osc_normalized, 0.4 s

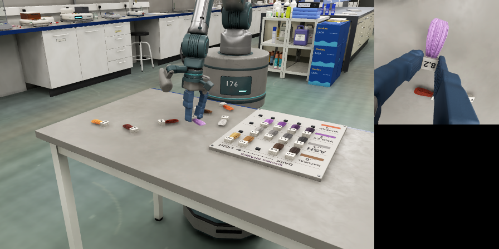R 580 -198 65, 6 -8 -100, 57 -82 9, 25. Base. Camera 1616 -144 478, -92 -6 -39, -6 100 0

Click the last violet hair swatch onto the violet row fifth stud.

[-0.104, 0.350, 0.020, 0.002, -0.001, 0.726, 1.00, 0.000, 0.000, 0.000]
